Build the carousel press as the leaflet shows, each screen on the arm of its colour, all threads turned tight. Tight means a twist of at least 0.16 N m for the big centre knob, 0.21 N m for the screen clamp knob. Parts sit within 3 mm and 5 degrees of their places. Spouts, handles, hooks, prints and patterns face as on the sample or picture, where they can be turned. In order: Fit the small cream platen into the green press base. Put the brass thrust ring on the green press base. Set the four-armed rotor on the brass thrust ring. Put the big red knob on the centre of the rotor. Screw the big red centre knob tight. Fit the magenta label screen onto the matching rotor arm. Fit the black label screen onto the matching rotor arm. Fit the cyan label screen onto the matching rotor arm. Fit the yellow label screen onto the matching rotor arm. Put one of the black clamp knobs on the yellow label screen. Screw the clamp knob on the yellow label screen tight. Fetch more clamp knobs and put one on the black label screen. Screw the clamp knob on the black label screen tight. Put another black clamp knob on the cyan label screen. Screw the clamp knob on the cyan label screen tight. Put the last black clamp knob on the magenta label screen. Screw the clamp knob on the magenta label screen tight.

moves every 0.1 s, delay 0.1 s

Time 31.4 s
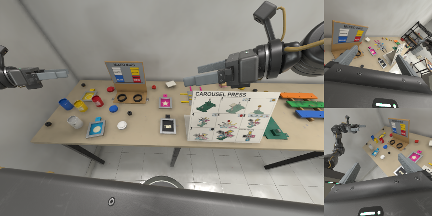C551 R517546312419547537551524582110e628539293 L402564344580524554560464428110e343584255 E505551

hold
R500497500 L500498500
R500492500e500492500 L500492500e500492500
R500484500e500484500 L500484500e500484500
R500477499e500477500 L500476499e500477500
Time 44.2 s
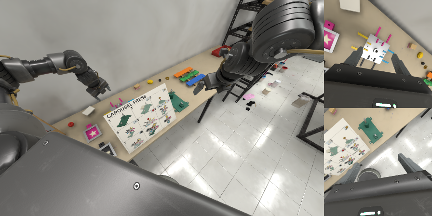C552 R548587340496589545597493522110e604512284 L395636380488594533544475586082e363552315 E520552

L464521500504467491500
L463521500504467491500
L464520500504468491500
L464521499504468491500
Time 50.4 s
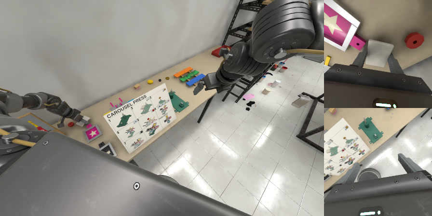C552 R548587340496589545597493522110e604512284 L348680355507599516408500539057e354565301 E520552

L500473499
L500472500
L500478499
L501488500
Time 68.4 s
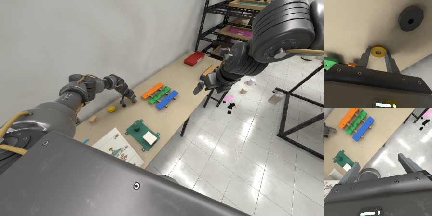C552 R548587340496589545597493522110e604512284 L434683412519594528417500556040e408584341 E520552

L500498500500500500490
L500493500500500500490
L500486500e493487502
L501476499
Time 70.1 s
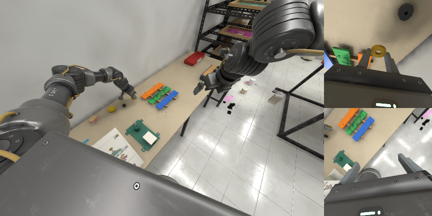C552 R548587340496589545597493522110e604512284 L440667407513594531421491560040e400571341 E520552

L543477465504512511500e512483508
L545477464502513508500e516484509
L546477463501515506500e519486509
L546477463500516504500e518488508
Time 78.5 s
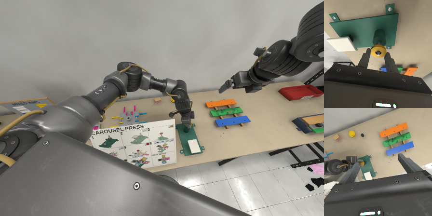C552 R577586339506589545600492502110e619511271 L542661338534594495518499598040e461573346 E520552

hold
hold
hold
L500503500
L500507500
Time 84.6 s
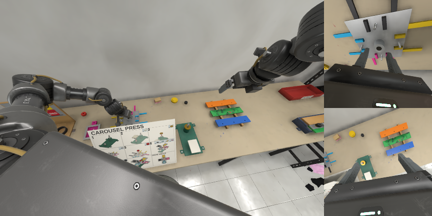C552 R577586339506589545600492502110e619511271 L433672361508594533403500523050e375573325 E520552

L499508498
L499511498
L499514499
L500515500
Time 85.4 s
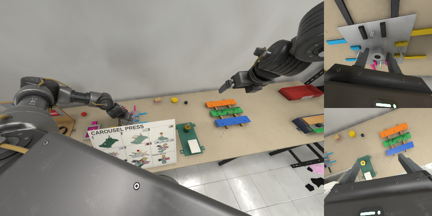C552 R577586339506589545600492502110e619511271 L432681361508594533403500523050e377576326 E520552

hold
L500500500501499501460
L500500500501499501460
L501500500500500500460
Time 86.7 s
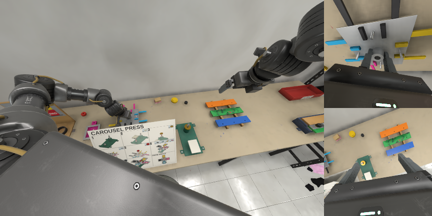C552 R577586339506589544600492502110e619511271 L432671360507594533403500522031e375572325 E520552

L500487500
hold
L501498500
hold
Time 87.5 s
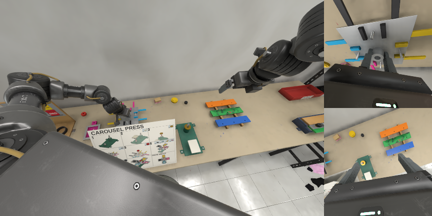C552 R577586339506589545600492502110e619511271 L432668361507594533403500522031e374570325 E520552

L512487504501505501500
L524477508501508502500
L534470511501511504500
L543462516501514504500e535481528
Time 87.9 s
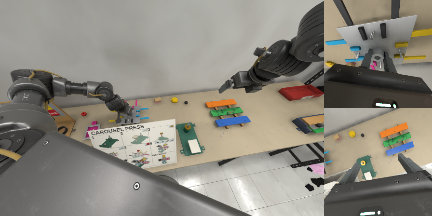C552 R577586339506589544600492502110e619511271 L439663363508594533405498530031e378569328 E520552

L546459517501515505500
L548457517502516505500
L548458515502516505500
L549464511502517504500
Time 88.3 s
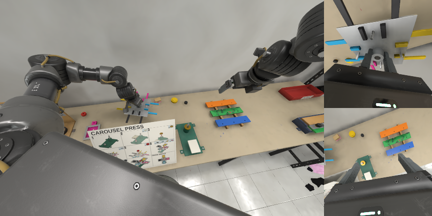C552 R577586339506589544600492502110e619511271 L459645370509594532415490552031e396559341 E520552

L552471507501517504500
L555481500501518503500e546486517
L557489494502519502500e546490514
L559494489502520502500
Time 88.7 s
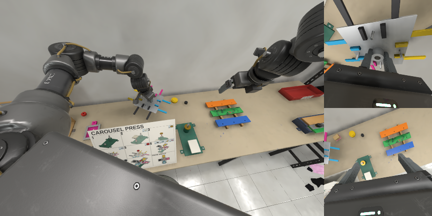C552 R577586339506589544600492502110e619511271 L482637371513594531432485572031e415553348 E520552

L558497487502520502500
L559497486502520502500
L556499485502519502500
L554500484501519501500e544499501
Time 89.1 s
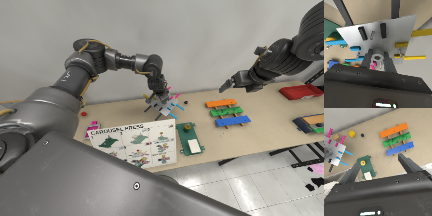C552 R577585339506589544600492502110e619510271 L505636366518594529456481588031e435553351 E520552

L548502482500519500500
L540506479498518500500
L534510475496518499500
L528513474494517499500
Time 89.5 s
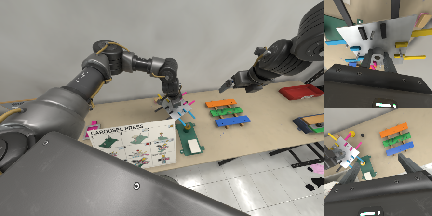C552 R577586339506589545600492502110e619510271 L523639358524595521480484597031e448556350 E520552

L525514473494517498500
L523515472494517498500
L523514471494517497500e513511497
L523513472494516497500
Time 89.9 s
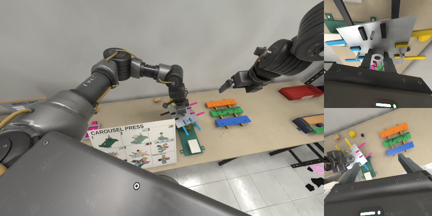C552 R577586339506589544600492502110e619510271 L533646347530595505504493600031e454562349 E520552

L521512475494515497500
L516510480495512497500
L511506486497508497500
L505502493
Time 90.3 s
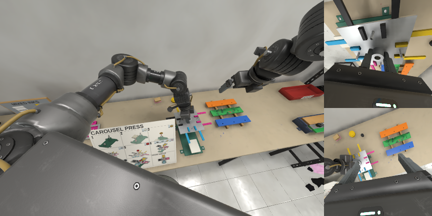C552 R577586339506589545600492502110e619510271 L540651338533594493522499598031e458566347 E520552

hold
L499498499500500500500
hold
hold
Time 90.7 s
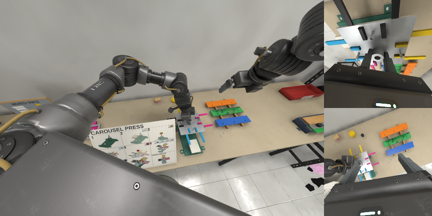C552 R577586339506589545600492502110e619510271 L540651338534594493522500597031e459567347 E520552

hold
L500498500
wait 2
L499499499
L499501499
L499504499
L500507500
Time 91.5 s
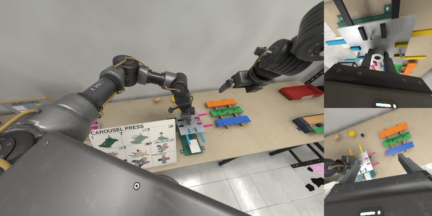C552 R577586339506589545600492502110e619510271 L540651338534594493522500597031e459567347 E520552

L500509500500501500500
L500509500
L499508499
L499506499
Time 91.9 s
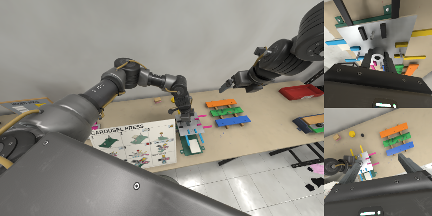C552 R577586339506589544600492502110e619510271 L540656338533594492523500597031e460570346 E520552

L499503499
L500501500
hold
hold
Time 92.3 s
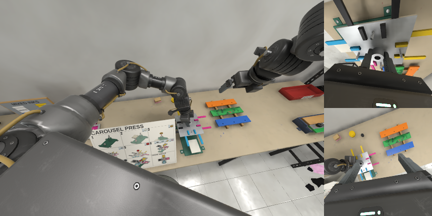C552 R577586339506589545600492502110e619510271 L540658338533594492523500597031e460571346 E520552

hold
hold
hold
L499497499
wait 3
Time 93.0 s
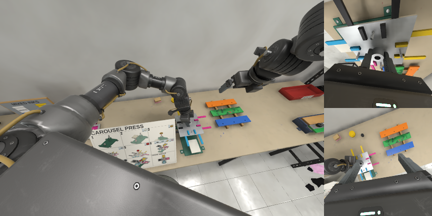C552 R577586339506589544600492502110e619510271 L540658338533594492523500597031e460571346 E520552

L500502499
L500506499
L499511499
L499513499
L499511499
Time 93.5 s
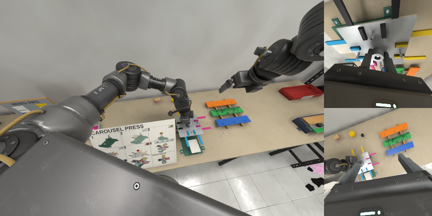C552 R577586339506589545600492502110e619510271 L540661338533594492523500597031e460574345 E520552

L500507499
L500503499
hold
hold
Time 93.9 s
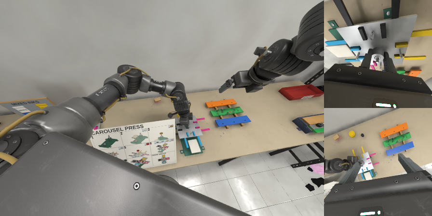C552 R577586339506589544600492502110e619510271 L540665338533594492523500597031e460576345 E520552

hold
hold
L500500499500500500519
hold
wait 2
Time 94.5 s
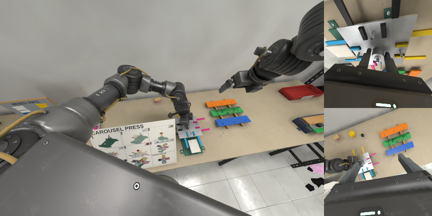C552 R577585339506589545600492502110e619510271 L541665338533594492523500597050e460576345 E520552

L499499500
L499495500e500494501
L500487500e499489502
L500478500e497483504
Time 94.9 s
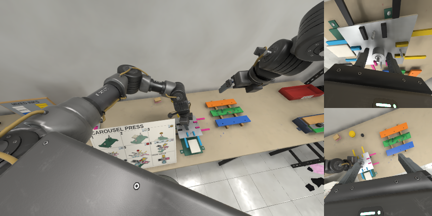C552 R577586339506589545600492502110e619511271 L540664337533594492523500597050e460574345 E520552

L500468500500500500508
L500458500
L499451501
L496449503501500501500
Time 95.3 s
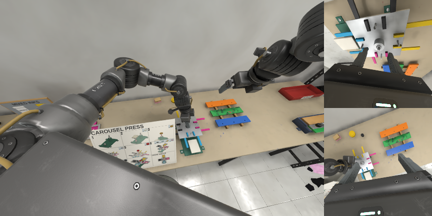C552 R577586339506589545600492502110e619511271 L540649338534594493523499597058e458564348 E520552

L488454509503500501500
Re500500500 L478464516506499502500e483467504
L465478526510498504500
L454490534513496505500
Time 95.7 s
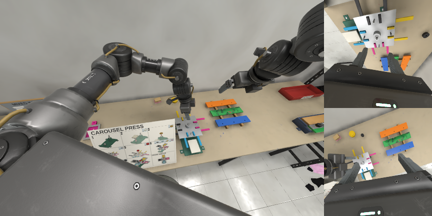C552 R577586339506589545600492502110e619511271 L534632343532595499522494597058e452551350 E520552

L448497539514496506500
L444500541515496507500
L444500539514497506500e466491501
L443500534512497506500e461490499
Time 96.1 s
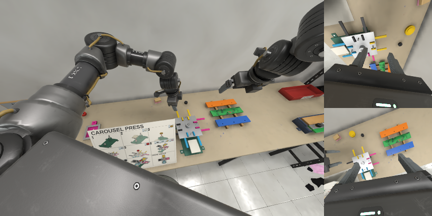C552 R577586339506589545600492502110e619511271 L513631358523595520518476595058e437547351 E520552

L442499527509498506500
L439500521506498506500
L438499517504499506500
L436500514503499506500
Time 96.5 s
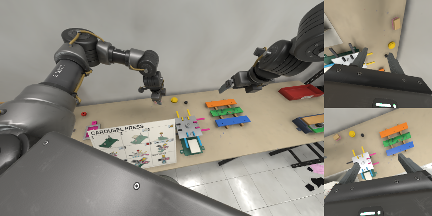C552 R577586339506589545600492502110e619511271 L489631369515594531518466592058e419545349 E520552

L436500511502500506500e452497487
L436500511501500506500e452496484
L437500512501500505500e454499482
L437500511501500505500e454500479
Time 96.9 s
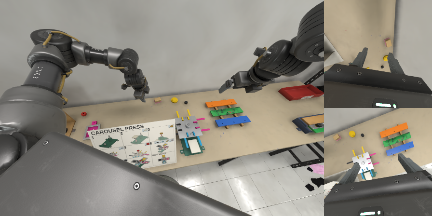C552 R577586339506589545600492502110e619511271 L466631373508594534520465592058e404544344 E520552

L436500510501500506500
L434500510501499506500
L433500510500499506500
L434500509500500506500
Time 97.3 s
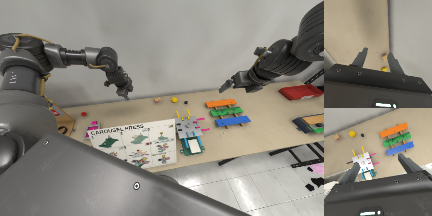C552 R577586339506589545600492502110e619511271 L440631378501594535523466591058e385545335 E520552

L434499509500500506500e467501473
L434499509500499506500
L435502507500499506500
L436507504499499506500
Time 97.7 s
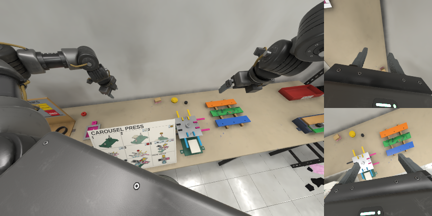C552 R577586339506589545600492502110e619511271 L413631382494594534525468591058e371547324 E520552

L438513501497499506500
L440521497495499506500
L441529493494498507500
L443533491493498507500
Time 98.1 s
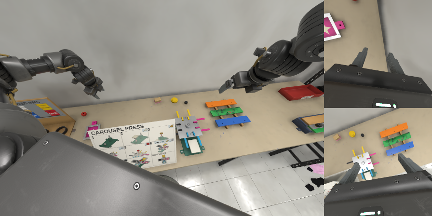C552 R577586339506589545600492502110e619511271 L384638382485594529526476593058e362552315 E520552

L445534490493497506500
L444535488493497506500e501509502
L444535488493498506500e504512504
L444535489492498507500
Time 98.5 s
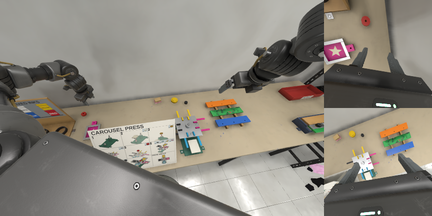C552 R577586339506589545600492502110e619511271 L364650378477595520525486596058e362555314 E520552

L450536490493498506500
L459535492495498505500
L471533494496499504500e513525511
L484528496
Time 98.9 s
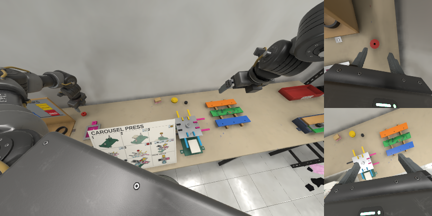C552 R577586339506589545600492502110e619511271 L343665374469595510523498597058e366562319 E520552

L493522498499499501500
L498514499
L501507500
L501502500
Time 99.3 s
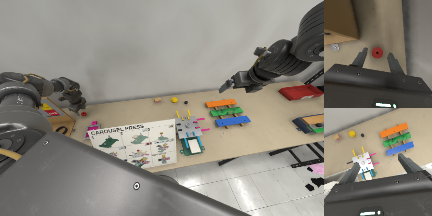C552 R577586339506589545600492502110e619511271 L338674373467594507522501598058e370569322 E520552

hold
hold
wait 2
L500500500500503500500
L500501500500507500500
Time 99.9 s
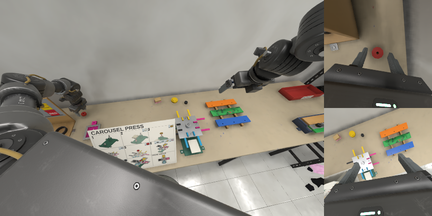C552 R577586339506589545600492502110e619511271 L339675373467594507522500598058e370569322 E520552

L500501500500511500500
L500502500500515500500
L500504500500515500500
L500506500501513500500
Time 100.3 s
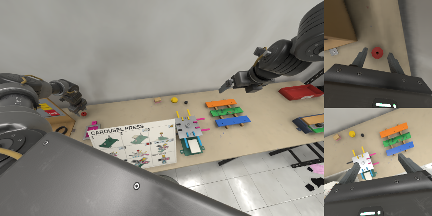C552 R577586339506589545600492502110e619511271 L338676373468594513538501592058e368568319 E520552

L501510500501508500500
L500512500500504500500
L501511500
L500508500
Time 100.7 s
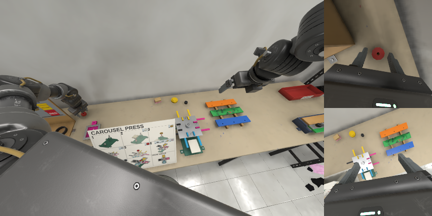C552 R577586339506589545600492502110e619511271 L338680373470594516547500588058e368571319 E520552

hold
hold
hold
L500500500500500500460
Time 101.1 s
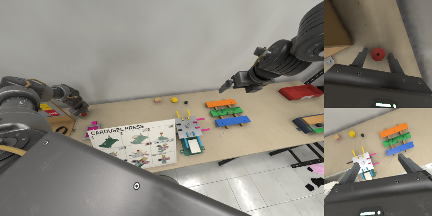C552 R577586339506589545600492502110e619511271 L338681373470594516547500588058e369572319 E520552

L500500500500500500460
L501500500500500500460
L501500500500500500460
L500499500500500500464
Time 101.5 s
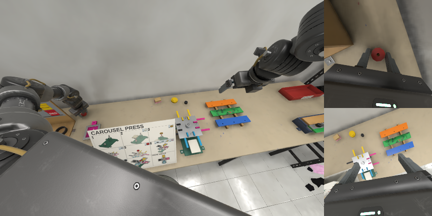C552 R577586339506589545600492502110e619511271 L339681373470594516547500588036e369572319 E520552

hold
L500496500
L500490500
L500481500
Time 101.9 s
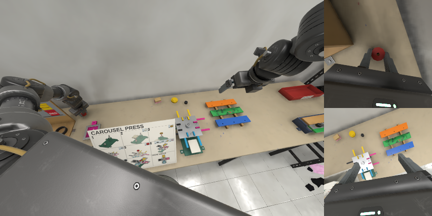C552 R577586339506589545600492502110e619511271 L339681373470594516547500588034e368571319 E520552

L500473499
L501472499
L500479499
L500489500
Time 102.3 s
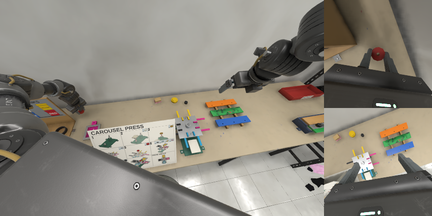C552 R577586339506589545600492502110e619511271 L339672373470594516547500588034e364565316 E520552

hold
hold
hold
hold
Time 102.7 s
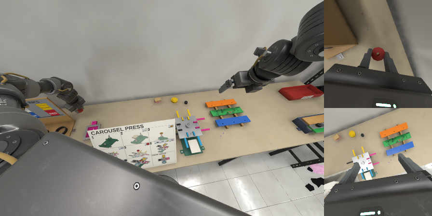C552 R577586339506589544600492502110e619511271 L339669373470594516547500588034e363564315 E520552

L506495498501502500500
L514489497501504499500
L527481496501506499500
L538474495501508498500
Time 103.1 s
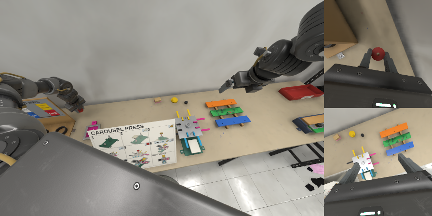C552 R577586339506589545600492502110e619511271 L341667373471594517550500587034e361562313 E520552

L546468493501511498500
L551465492501512498500
L554464491501513498500
L554464491501513498500
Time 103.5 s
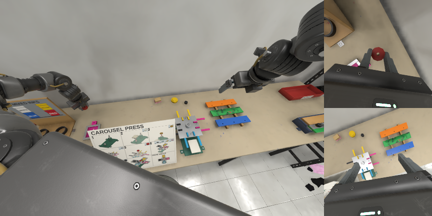C552 R577586339506589545600492502110e619511271 L359655370476594523561497579034e356557306 E520552

L553464492501513498500
L553464492501512498500e502491505
L555464492502513499500e505490510
L555466492502513499500e509489515
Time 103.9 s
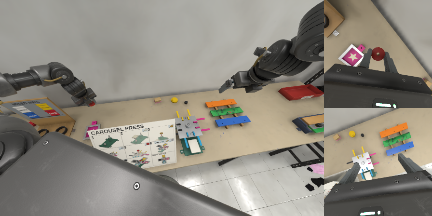C552 R577586339506589545600492502110e619511271 L383639366483594530576493565034e356554305 E520552

L558472494501513499500e515489522
L561479497500513499500e521487530
L564488499500514499500e529485537
L566495501499514498500e534484539
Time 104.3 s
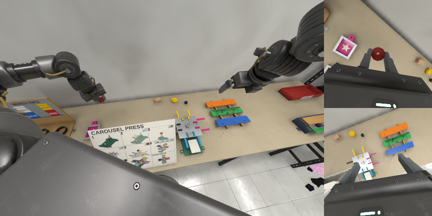C552 R577586339506589545600492502110e619511271 L403628364489593534585491552034e360550312 E520552

L568498503499515498500e541483541
L567500503500515499500e544482539
L567500501500515499500e548484537
L566499498500515498500e548488532
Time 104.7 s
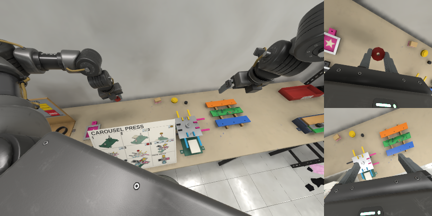C552 R577586339506589545600492502110e619511271 L430627365498594535594490533034e376543328 E520552

L566499493500514498500e548493529
L564500488500514498500e550497526
L563500483499514499500e550496523
L562500481499515499500e552497520
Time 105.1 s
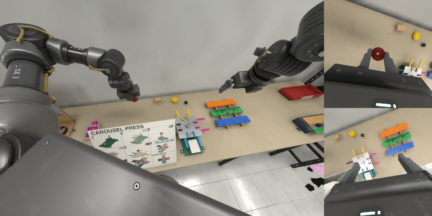C552 R577586339506589545600492502110e619511271 L457627363506594535598488514034e397539341 E520552

L563500479500515499500e554497517
L562499479500514498500e555498513
L562500479500514499500e557500510
L562499480501514500500e562498506
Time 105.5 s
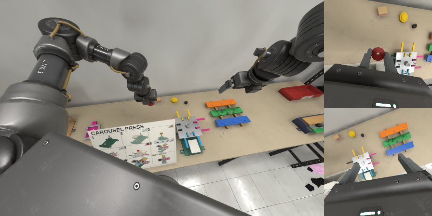C552 R577586339506589544600492502110e619511271 L485627354515594531599487491034e425538349 E520552

L563500481502514502500
L563499482502513504500
L563499482503513505500
L562500482503513506500e573486483
